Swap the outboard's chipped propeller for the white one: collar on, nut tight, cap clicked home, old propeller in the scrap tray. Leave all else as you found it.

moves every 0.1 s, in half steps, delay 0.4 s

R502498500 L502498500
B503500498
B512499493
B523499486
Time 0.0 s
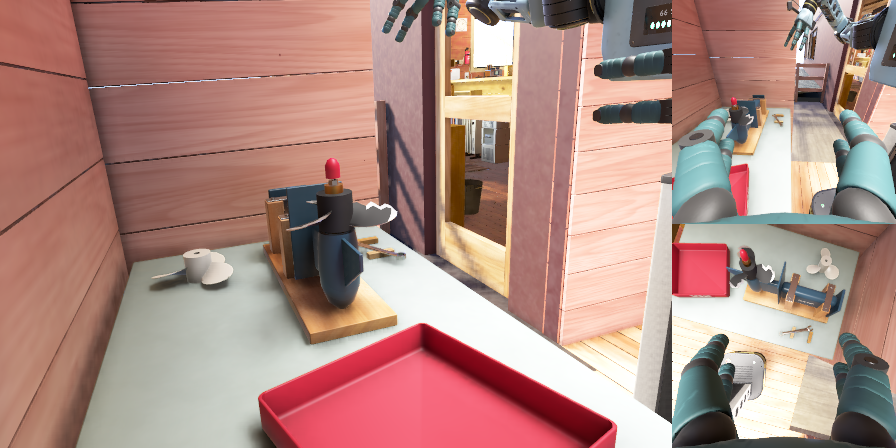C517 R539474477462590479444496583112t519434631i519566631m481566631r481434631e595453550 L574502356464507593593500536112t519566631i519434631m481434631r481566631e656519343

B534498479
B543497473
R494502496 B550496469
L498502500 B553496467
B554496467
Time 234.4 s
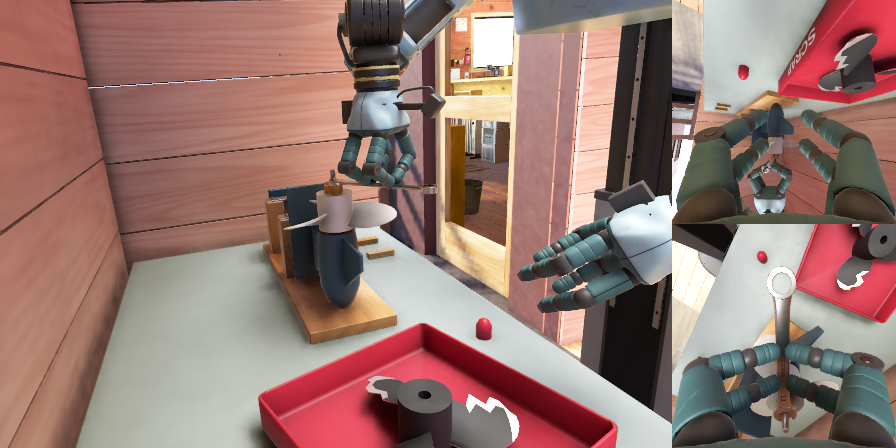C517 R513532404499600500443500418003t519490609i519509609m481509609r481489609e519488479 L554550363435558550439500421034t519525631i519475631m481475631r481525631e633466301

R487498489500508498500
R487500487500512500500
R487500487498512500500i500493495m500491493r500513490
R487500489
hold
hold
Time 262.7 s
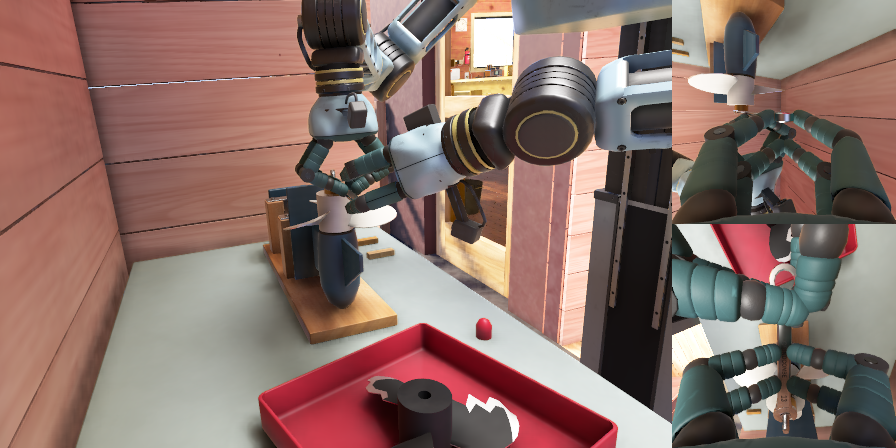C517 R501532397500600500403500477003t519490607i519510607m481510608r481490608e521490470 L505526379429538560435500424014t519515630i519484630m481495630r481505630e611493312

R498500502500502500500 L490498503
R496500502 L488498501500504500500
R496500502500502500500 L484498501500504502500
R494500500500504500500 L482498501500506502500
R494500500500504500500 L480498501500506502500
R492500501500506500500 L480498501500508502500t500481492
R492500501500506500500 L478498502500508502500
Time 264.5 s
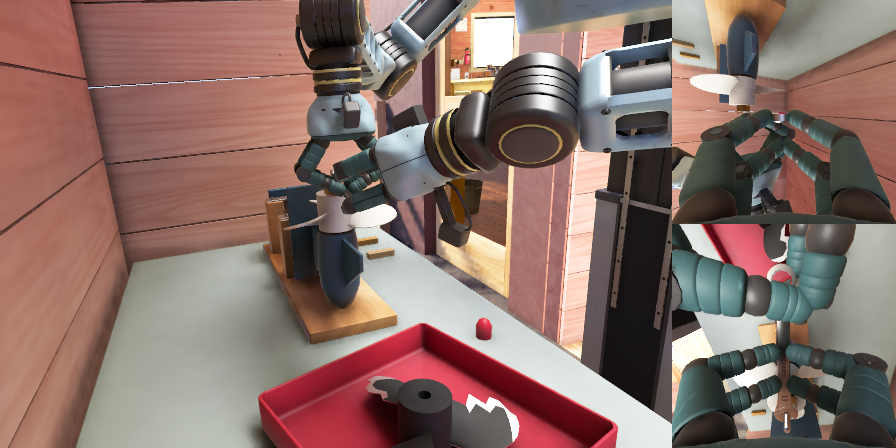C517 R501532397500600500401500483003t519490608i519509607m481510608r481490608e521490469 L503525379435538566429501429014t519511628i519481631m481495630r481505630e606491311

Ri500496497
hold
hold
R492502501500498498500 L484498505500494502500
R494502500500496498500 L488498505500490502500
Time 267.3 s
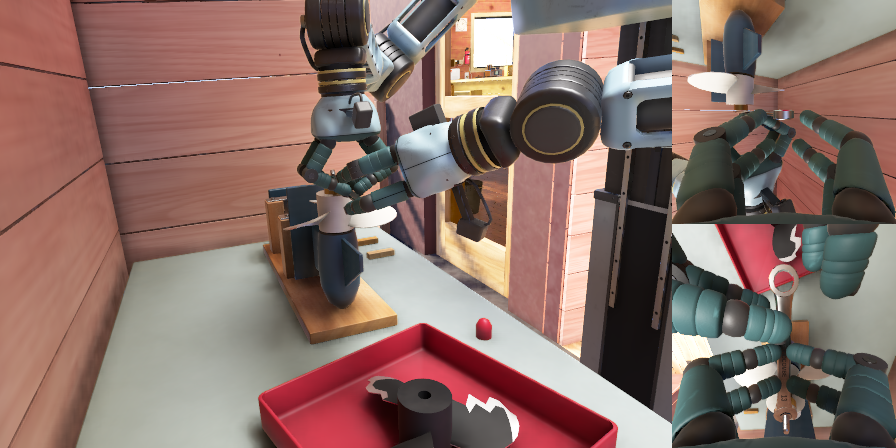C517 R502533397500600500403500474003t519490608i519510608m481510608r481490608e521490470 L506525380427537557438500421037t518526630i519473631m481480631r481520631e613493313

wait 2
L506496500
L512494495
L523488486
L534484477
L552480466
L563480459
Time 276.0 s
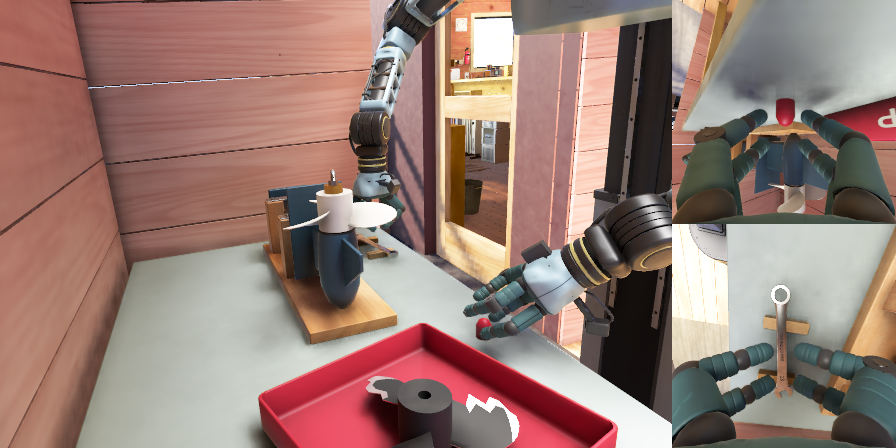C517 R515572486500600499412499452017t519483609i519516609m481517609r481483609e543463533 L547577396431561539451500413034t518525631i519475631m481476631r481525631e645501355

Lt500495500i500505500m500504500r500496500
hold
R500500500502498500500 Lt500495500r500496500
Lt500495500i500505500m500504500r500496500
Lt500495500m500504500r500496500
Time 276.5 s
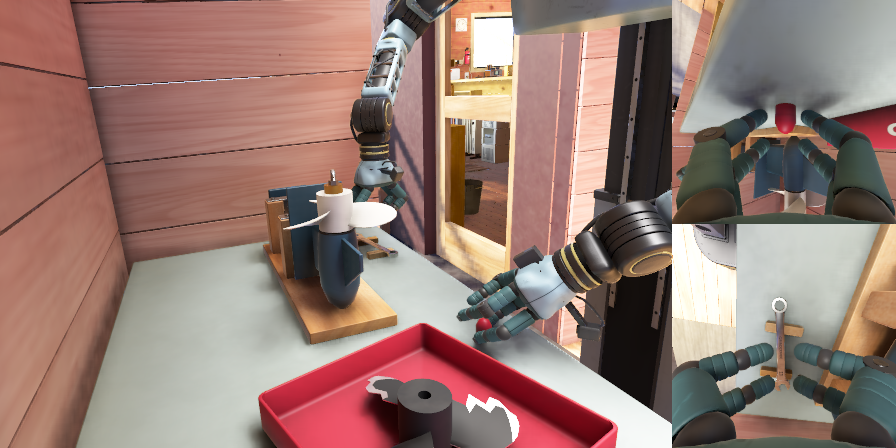C517 R516567483500600499412499452017t519483609i519516609m481517609r481483609e543461534 L546579397431561539451500413034t518525631i519475631m481476631r481525631e644502355

R502498498500500500500 Lt500495500i500504500r500496500
Lt501500500i500499500m500504500r500496500
Lt500501500m500504501r500496501
Lr500496501
Li500501500m500504500r500495500
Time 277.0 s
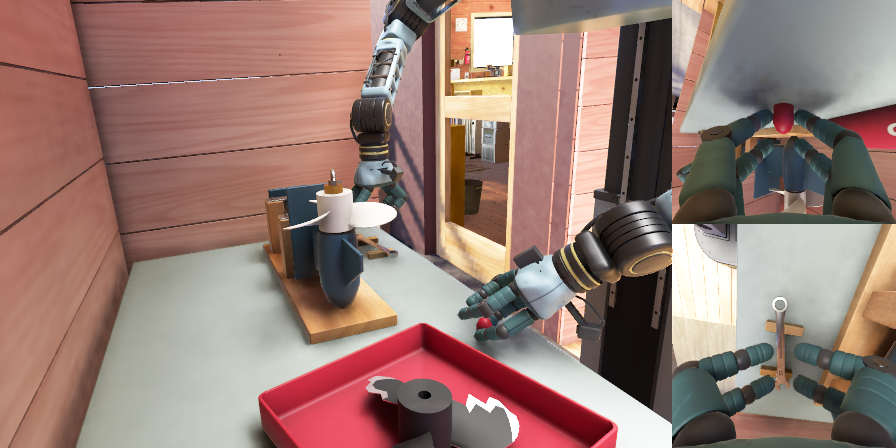C517 R516567483500600500413500451017t519483609i519516609m481517609r481483609e543461534 L546579397431562539451500413020t518517631i519481631m481481631r481519631e644502356

Lm500505500r500494500
Lm500506500r500494500
Lm500505500r500494500
Lm500505500r500494500
Lt500498499i500502499m500502499r500498499
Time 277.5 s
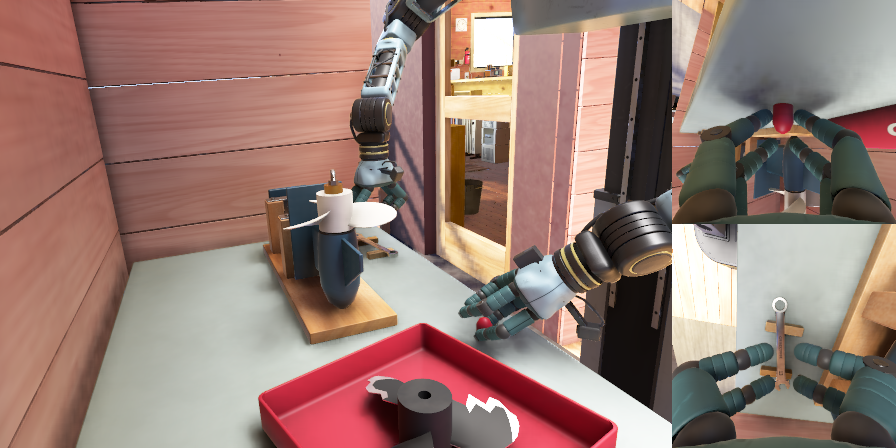C517 R516566483500600500412500452017t519483609i519516609m481517609r481483609e543461534 L546579397431562539451500413021t518518631i519480631m481486631r481513632e644502356

Lt500493498i500509497m500507496r500493496
Lt500490496i500515495m500513493r500487493
Lt500489496i500517494m500516492r500484492
Lm500515493
hold
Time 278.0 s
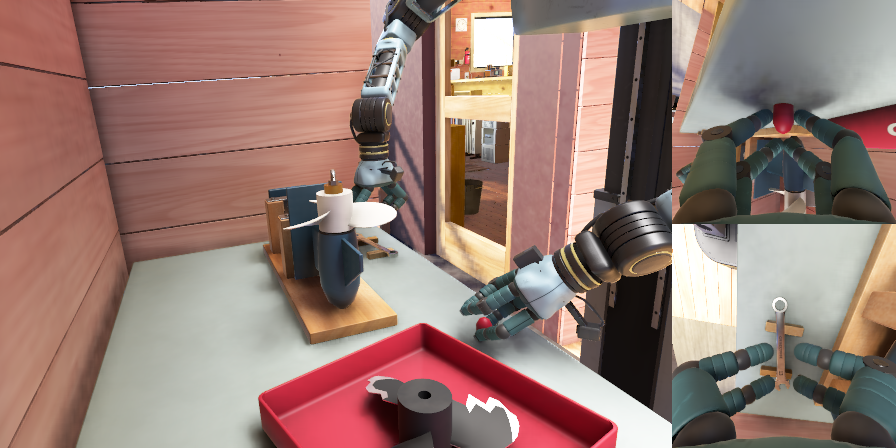C517 R516566483500600500412500452017t519483609i519516609m481517609r481483609e543461534 L546579397431562539451500413021t518518631i519481631m481492631r481506632e644502356

hold
L500490498t500495499i500509498m500507497r500493497
L500478500t500496499i500507498m500506498r500494497
L502454504
L503430510
L500406522
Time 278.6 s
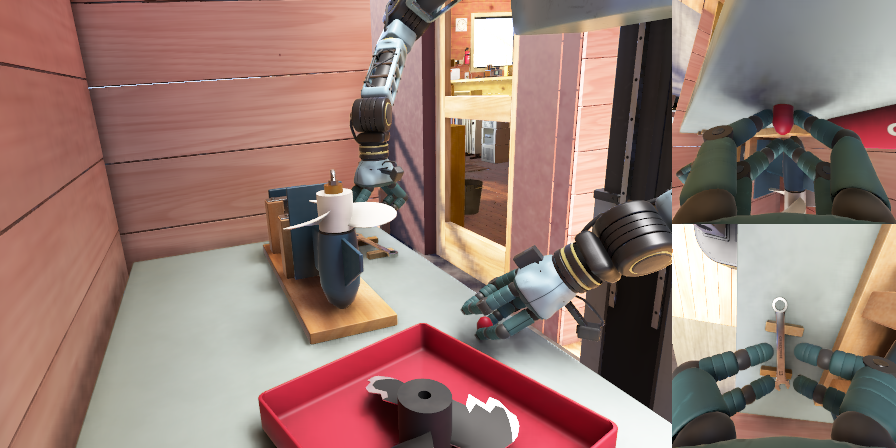C517 R516566483500600500412500452017t519483609i519516609m481517609r481483609e543461534 L546579397431562539451500413016t518515630i519483631m481494630r481505631e644502356

L494388534t500494498i500509497m500508496r500492496e540462579
L483378543500498500500t500493497i500511496m500510495r500490495e531462594
L471374548500496500500t500492497i500513495m500511494r500489494e515458619
L463386543t500491497i500514495m500512494r500487494e497450647
L470422526t500491497i500516494m500514493r500486493e489458621
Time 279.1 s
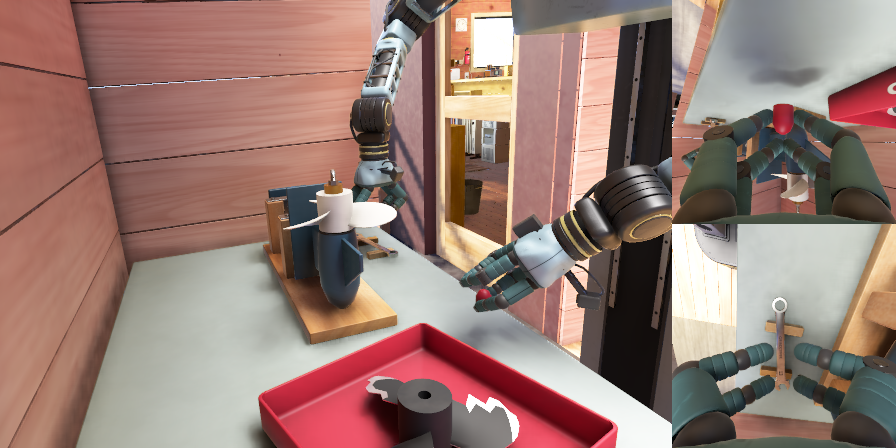C517 R516566483500600500412500452017t519483609i519516609m481517609r481483609e543461534 L546566400431562539451500413017t518516631i519483631m481493631r481505631e649499362

Lt500490496i500517493r500485492
hold
hold
Lt500494498i500511496m500510495r500490495
Lt500496499i500507497m500506497r500494497
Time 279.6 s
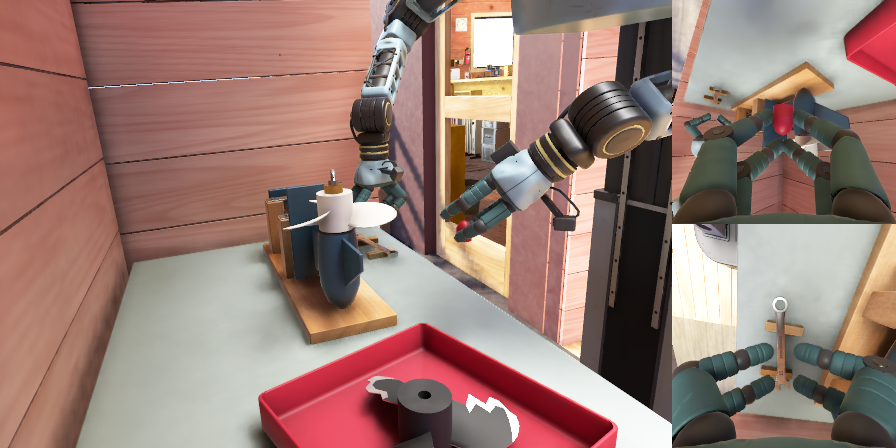C517 R516567483500600500412500452017t519483609i519516609m481517609r481483609e543461534 L540545408431562537452500412016t518515630i519483631m481494630r481505630e652490386

hold
L498496498500502500500i500507498
L496488494500506500500
L491476489500516500500
L485460481500528500500
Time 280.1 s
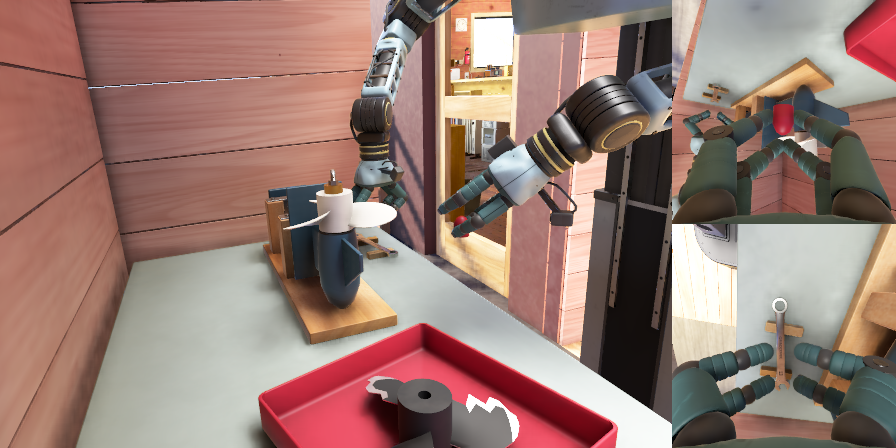C517 R516566483500600500412500452017t519483609i519516609m481517609r481483609e543461534 L540544408431562538452500412017t518516631i519483631m481493630r481505631e651489389

L478448478500538500500
L474438476500544500500
L470434476500546502500i500509497r500493497
L464432479500546502500t500494498i500510496m500509496r500491496
L451432489500540500500t500493498i500512496m500510496r500490495
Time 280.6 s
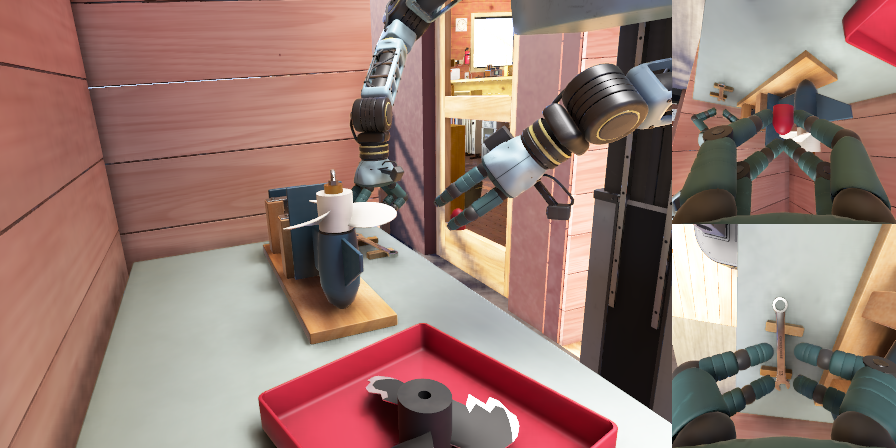C517 R516566483500600500412500452017t519483609i519516609m481517609r481483609e543461534 L538540407435562544444500417017t518516631i519482631m481493630r481506630e650492386

L434436505500534500500t500492497i500513495m500512494r500488494
L415440520500526500500i500511496m500510495r500490495
L402440531502520500500t500496499i500507498m500506498r500494498e350536481
L394442538502516500500e346522477
L391442540500514502500t500495498i500509497m500507496r500492496e345508467
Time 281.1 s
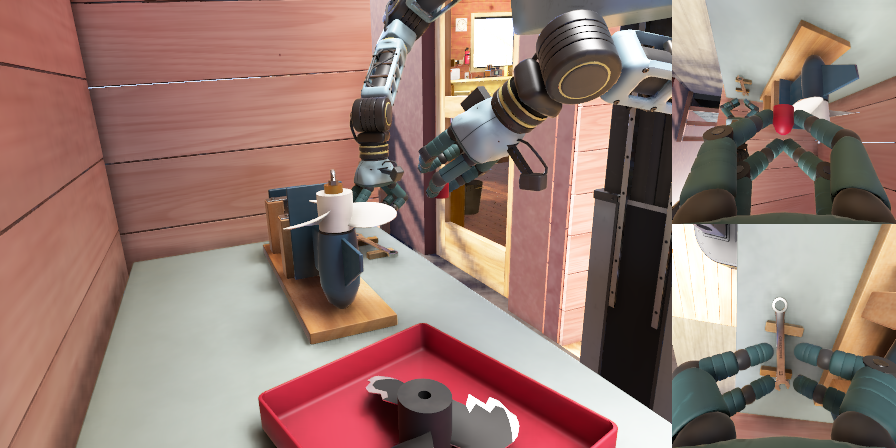C517 R516566483500600500412500452017t519483609i519516609m481517609r481483609e543461534 L531527404451562561422500437016t518516631i519483631m481494630r481505630e636505374

L396450538500512502500t500493497i500511496m500509495r500490495e357496466
L406462535500510502500t500492497i500512496m500511495r500489494e376486473
L424482530500508502500t500491497i500514495m500512494r500487494e404484471
L442506524t500491497i500516494m500514493r500486493e436486475
L461520515t500490497m500515493
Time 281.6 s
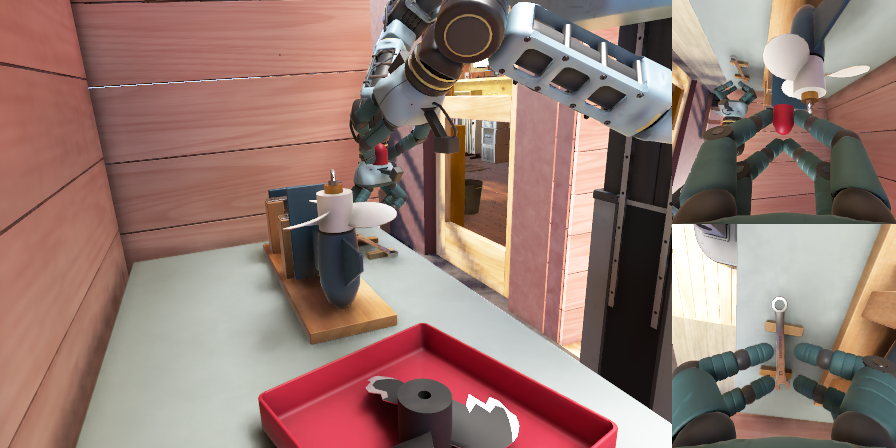C517 R516567483500600500412500452017t519483609i519516609m481517609r481483609e543461534 L510516411460562568414500449016t518516631i519483631m481494630r481505631e606512370

L477524510
L488520505
hold
hold
Lt500492497i500514495m500512494r500488494
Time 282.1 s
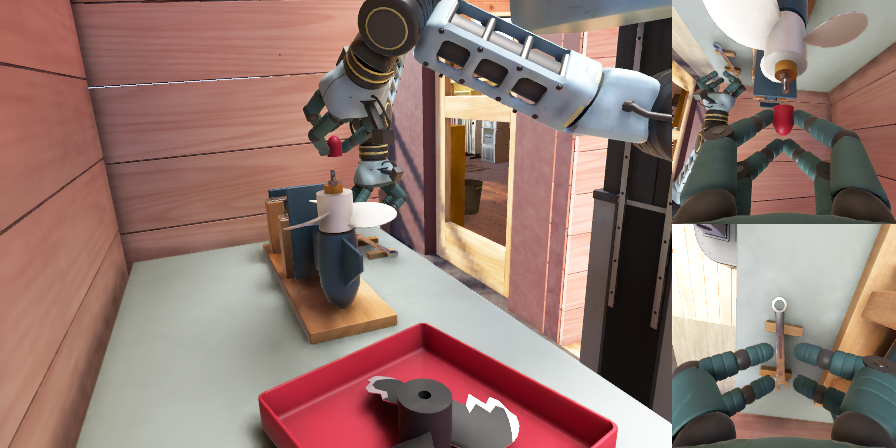C517 R516567483500600500412500452017t519483609i519516609m481517609r481483609e543461534 L497514416463562569412500453015t518515631i519483631m481494630r481505630e587510365

Lt500495498i500509497m500507496r500493496
Lt500496499i500507498m500506498r500494498
hold
hold
L504498500m500506497
hold
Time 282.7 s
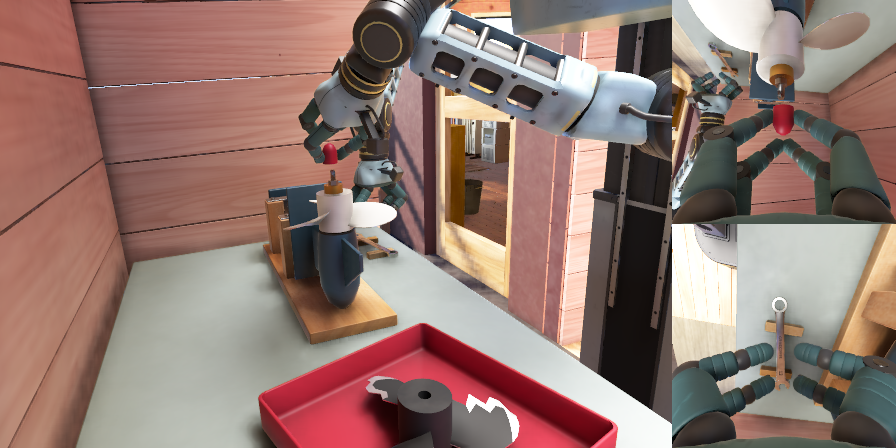C517 R516567483500600500412500452017t519483609i519516609m481517609r481483609e543461534 L495517417462562569412499453016t518516631i519483631m481494630r481505630e586510364

hold
L506502498500500498500
L506504498
L506508500
L506508500500500498500
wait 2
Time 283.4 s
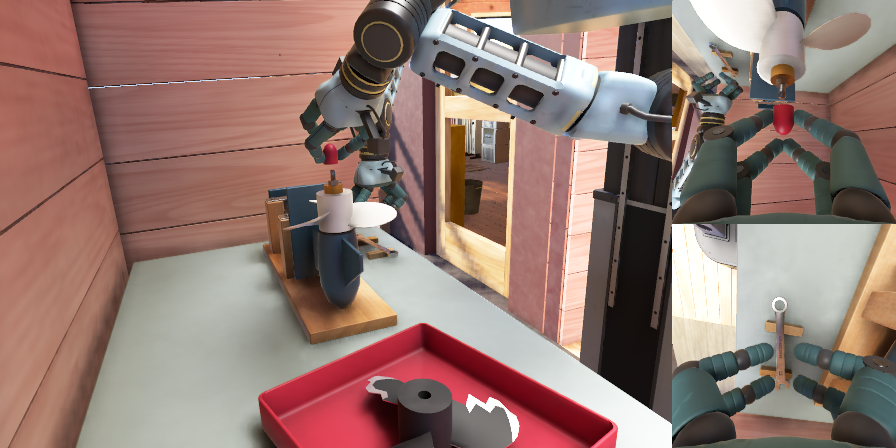C517 R516567483500600500412500452017t519483609i519516609m481517609r481483609e543461534 L496517417463562569412500453017t518516631i519483631m481493631r481505631e586510365

hold
hold
hold
L502500498
L502502498
L502504498
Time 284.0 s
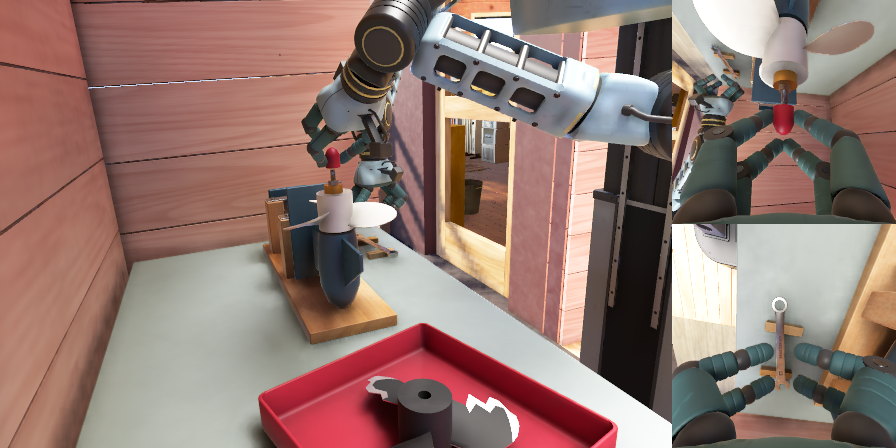C517 R516567483500600500412500452017t519483609i519516609m481517609r481483609e543461534 L496518417463562569412501453017t518516631i519483631m481493631r481505631e587510364

L502506500
L502510500
L502510500
L504512498
L504508498
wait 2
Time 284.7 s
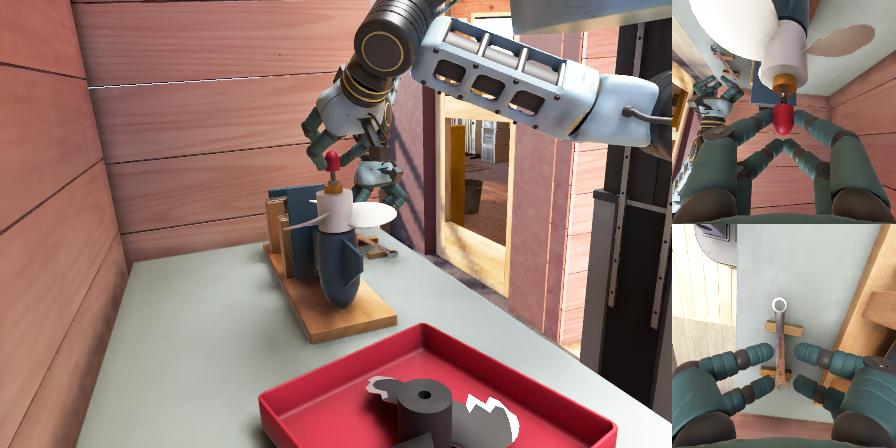C517 R516567483500600500412500452017t519483609i519516609m481517609r481483609e543461534 L496519417464562569412501453017t518516631i519483631m481493631r481505631e587510364

hold
Lt500496498i500505498m500505498r500495497
Lt500499499i500502499m500502499r500498499
Lt500501500i500499500m500499500r500501500
Lt500503500i500497500m500497500r500503500
Lt500505500i500495500m500495500r500505500
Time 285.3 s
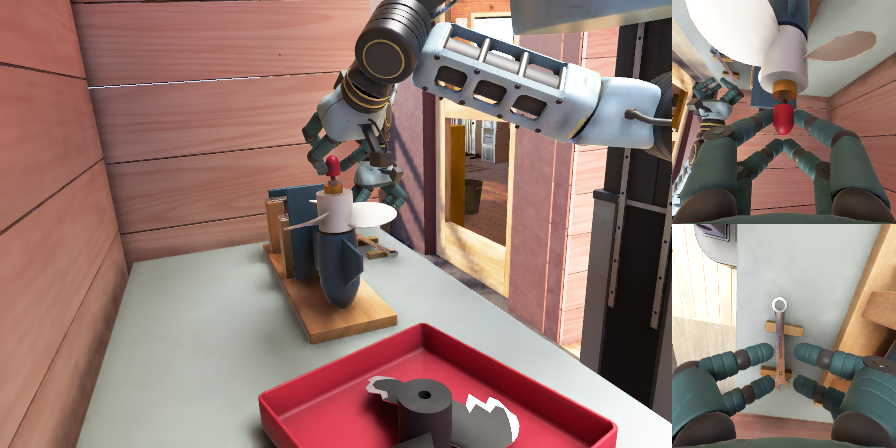C517 R516567483500600500412500452017t519483609i519516609m481517609r481483609e543461534 L496521417463562569412501453017t518516631i519483631m481493631r481505631e588510364

Lt500508500i500492500m500488500r500515500
Lt500503500i500496500m500488500
L502500500i500501500r500510500
Lt500498500
L502494500
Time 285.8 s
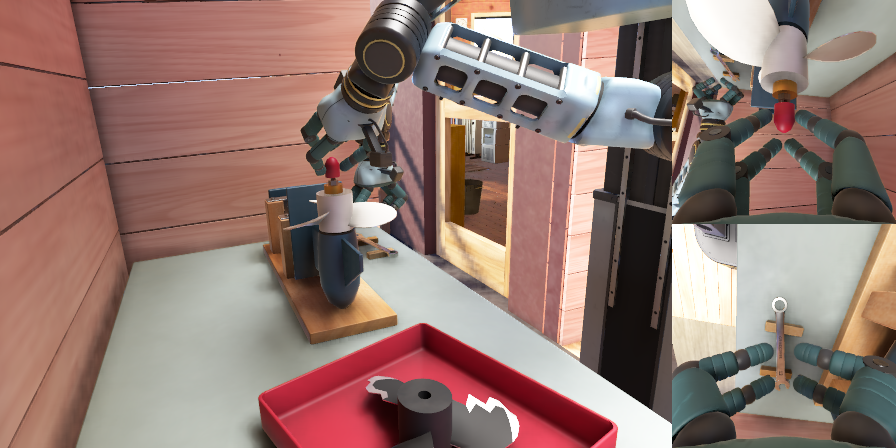C517 R516567483500600500412500452017t519483609i519516609m481517609r481483609e543461534 L496521417463562569412501453023t518519631i519480631m481490631r481508631e588510364

L504488498i500501500
L504482498
L504478500
L504480500
L504484500
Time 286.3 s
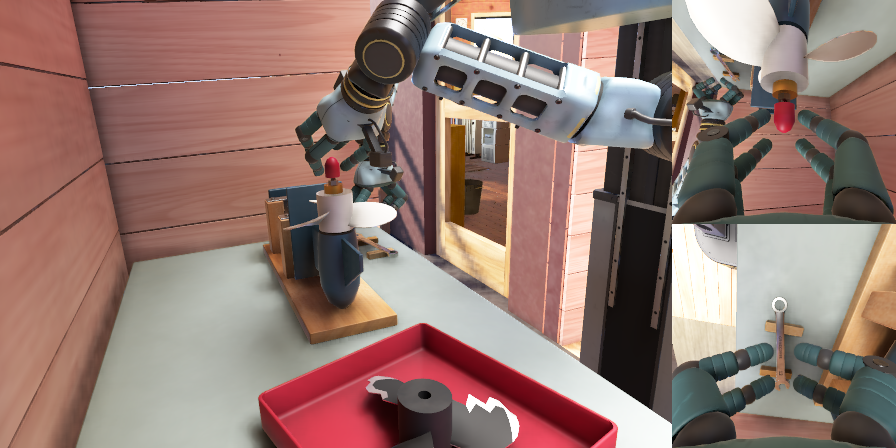C517 R516567483500600500412500452017t519483609i519516609m481517609r481483609e543461534 L496521417463562569412501453027t518522631i519478631m481479631r481521631e588510364

hold
hold
hold
Lt500495500i500504500m500504500r500495500
hold
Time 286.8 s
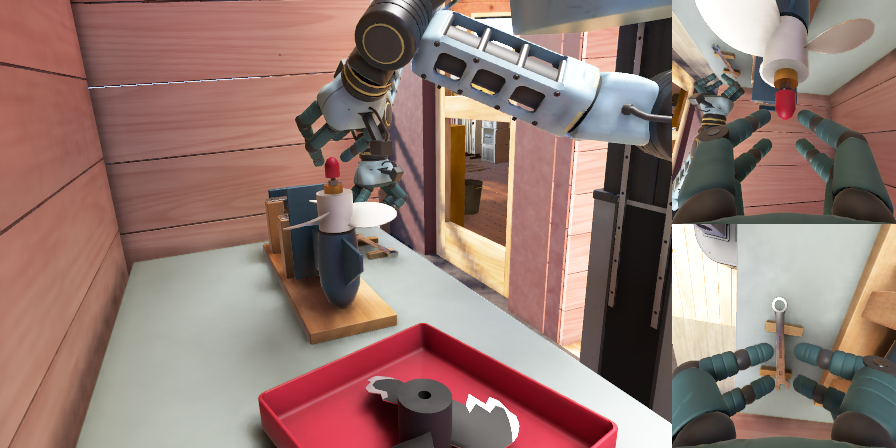C517 R516567483500600500412500452017t519483609i519516609m481517609r481483609e543461534 L496517417463563569412501453027t518522631i519479631m481478631r481522631e587510364

Lt500495500i500504500m500504500r500495500
L502498498t500495500i500504500m500504500r500495500
Lt500495500i500504500m500504500r500495500
Lt500495500i500504500m500504500r500495500
Lt500495500i500504500m500504500r500495500
Lt500501500i500502500m500504500r500495500
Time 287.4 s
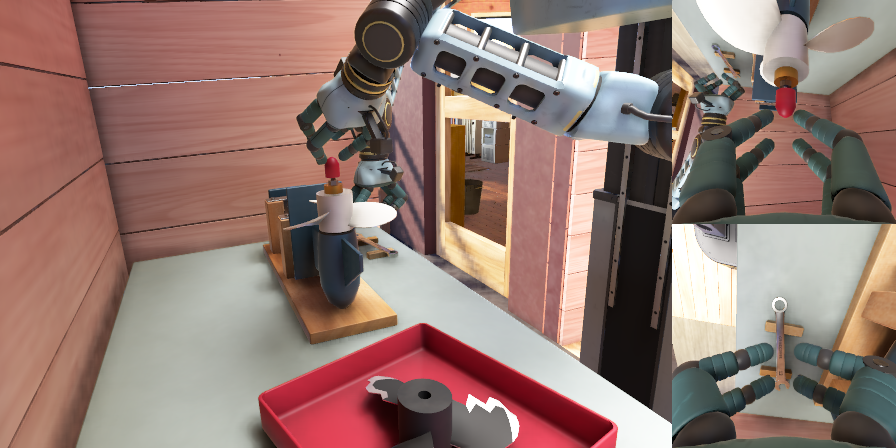C517 R516567483500600500412500452017t519483609i519516609m481517609r481483609e543461534 L496517417463562569412501453019t518517631i519482631m481482631r481517631e587510364

Li500499500m500504501r500495500
Lm500504501r500495500
Lm500505500r500495500
Lm500506500
Lt500493498i500510497m500510496r500491496
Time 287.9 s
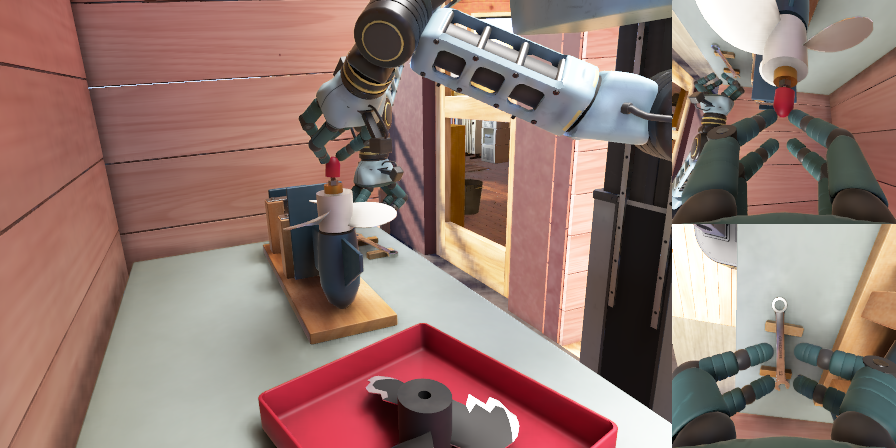C517 R516567483500600500412500452017t519483609i519516609m481517609r481483609e543461534 L496517417463562569412501453011t518512632i519485631m481487631r481510631e587510364

Lt500481491i500528486m500526484r500475483
Lt500473484i500539474m500537471r500463470
Li500536475m500535472
Lt500477486r500465472
L502504498t501481490i500530481m500530478r500469478
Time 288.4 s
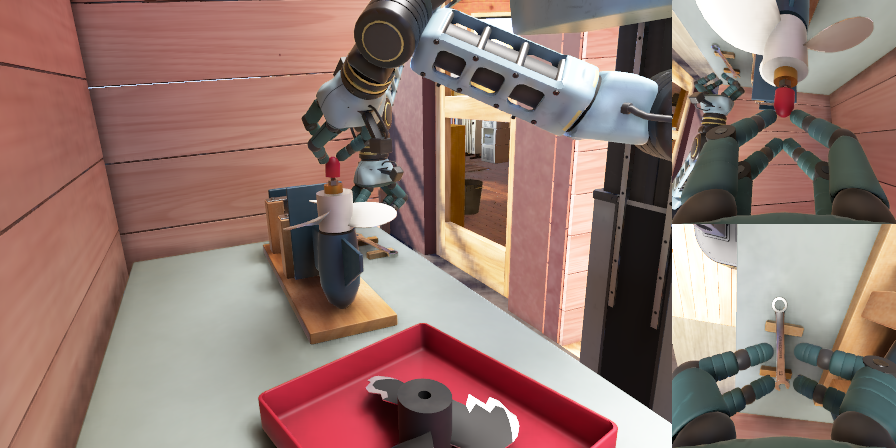C517 R516567483500600500412500452017t519483609i519516609m481517609r481483609e543461534 L496517417463562569412501453011t518513631i519486631m481493632r481506632e587510364

L502506498t501485493i500525486m500526483r500474483
L504510498t501489496i500519490m500520488r500479488
L504512500t500492497i500513494m500514492r500485492
L502514500t500496499i500507497m500508496r500491496
L502518500t500497499i500506498m500507497r500493497
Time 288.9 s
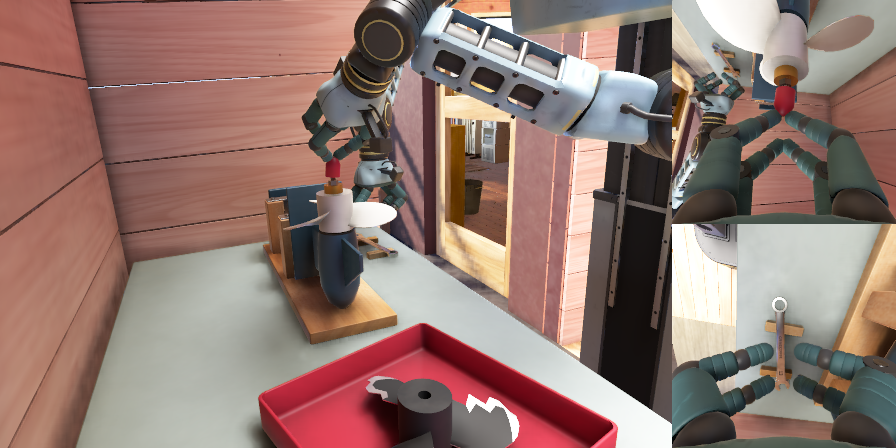C517 R516567483500600500412500452017t519483609i519516609m481517609r481483609e543461534 L496517417463562569412501453003t518509629i519490630m481494630r481504630e586510364

L502518498
L502520498t501495499i500508497m500509496r500492496
L502520498t501494498i500509497m500510495r500490495
Lt501493497i500511496m500511494r500489494
Lt501492497i500512496m500513494r500488494
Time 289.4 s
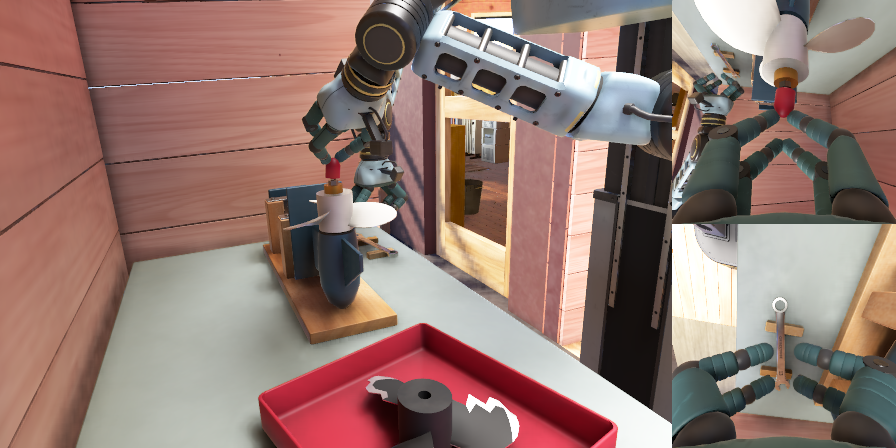C517 R516566483500600500412500452017t519483609i519516609m481517609r481483609e543461534 L496517417463562569412500453007t518511630i519488630m481493631r481504631e587510364

Lt501491497i500513495m500514493r500487493
Lt501490496i500515494m500515492r500486492
Lt501489496i500516493m500516492r500484491
L502512498t501495498i500508497m500508496r500492496
L504500498t500501500i500499500m500500501r500501500
L504492498t500502500i500498500m500498500r500502500
L506488496t500504500i500496500m500496500r500504500
L509482489t500510500i500489500m500487499r500515500
L513476483t501514501i500487501m500485500r500518500
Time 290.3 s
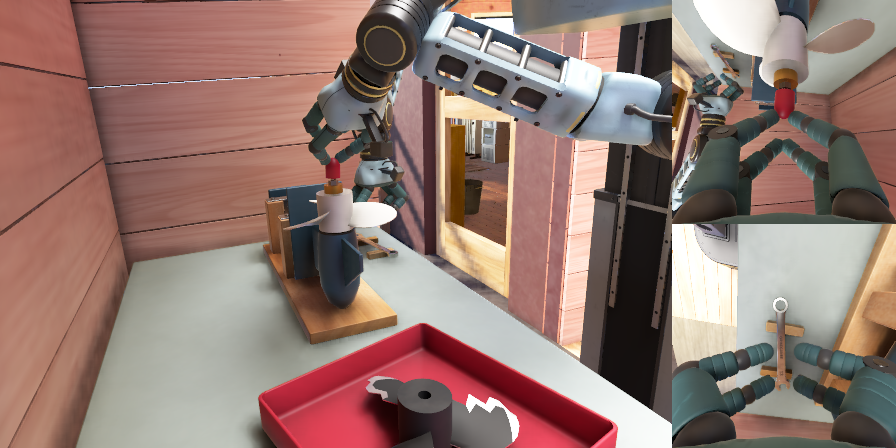C517 R516567483500600500412500452017t519483609i519516609m481517609r481483609e543461534 L496518417463562569412500453008t518512630i519488630m481493631r481504630e587510364

L518470475t501508501i500492501m500487500e504500496
L522462466e503500492
L525454456e503500488
L530446448
L532444444r500501500
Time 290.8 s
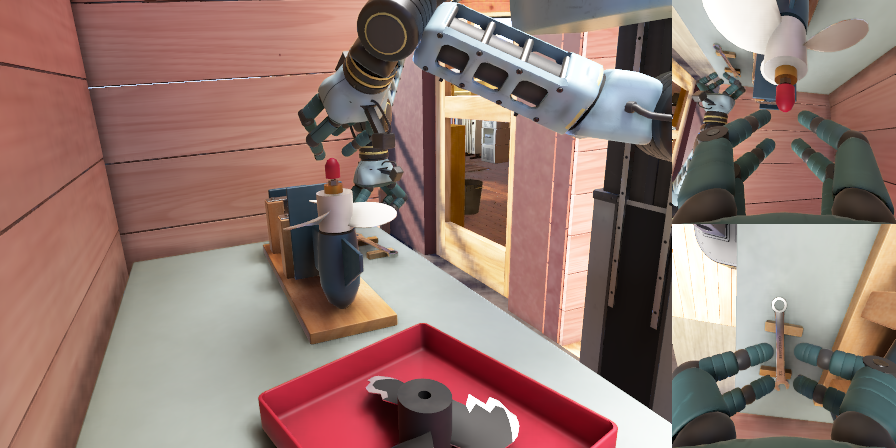C517 R516566483500600500412500452017t519483609i519516609m481517609r481483609e543461534 L497515415463563569412501453031t518524631i519477631m481480631r481519631e587510363

L534446443
L528454450
L523464460
L516476475
hold
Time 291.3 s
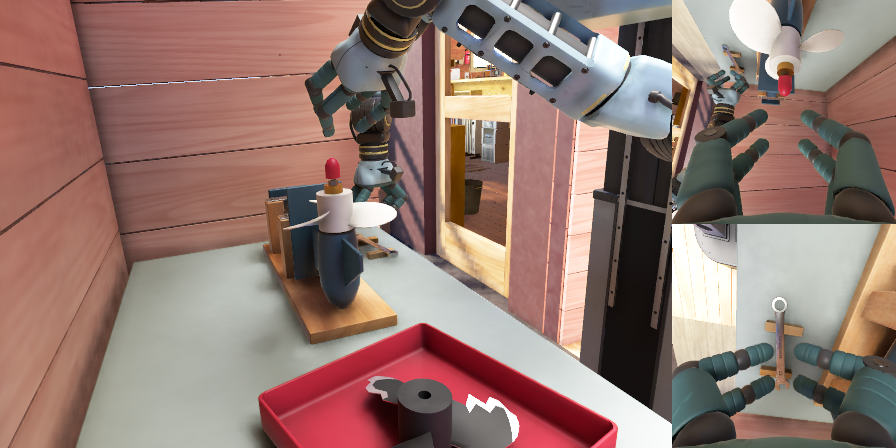C517 R516566483500600500412500452017t519483609i519516609m481517609r481483609e543461534 L502505406463562569412501452033t518525631i519475631m481475631r481525631e588510360

L506494494
hold
hold
hold
hold
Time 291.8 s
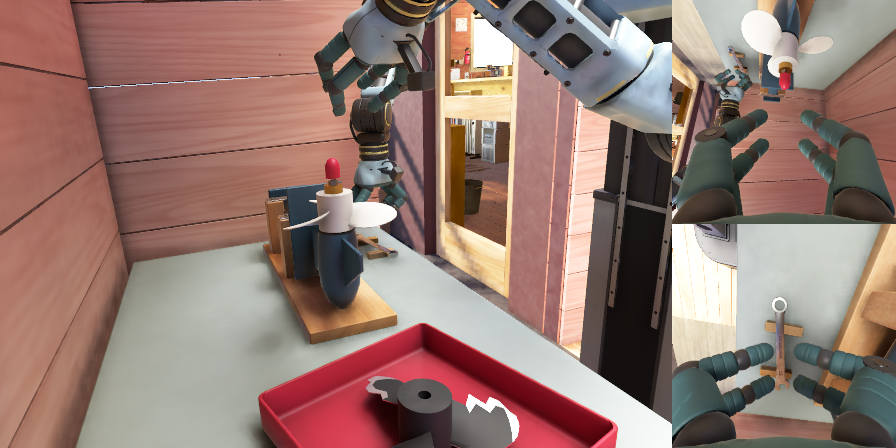C517 R516567483500600500412500452017t519483609i519516609m481517609r481483609e543461534 L506499400463562569412501453033t518525631i519475631m481475631r481525631e588510357

hold
hold
hold
hold
hold
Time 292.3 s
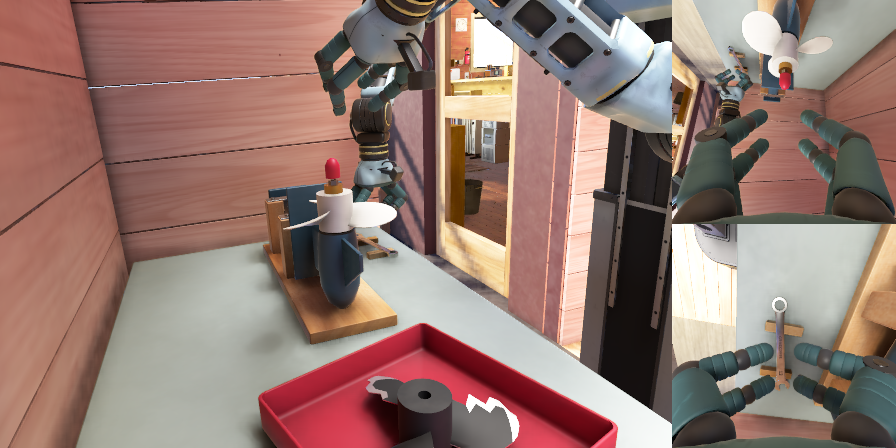C517 R516566483500600500412500452017t519483609i519516609m481517609r481483609e543461534 L506499400463563569412501453033t518525631i519475631m481475631r481525631e588510357

hold
hold
hold
hold
hold
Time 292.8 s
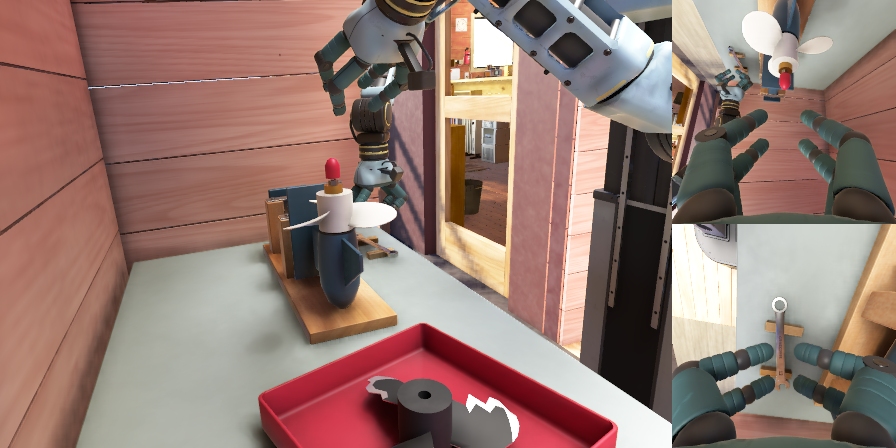C517 R516567483500600500412500452017t519483609i519516609m481517609r481483609e543461534 L506499400463563569412501453033t518525631i519475631m481475631r481525631e588510357

done
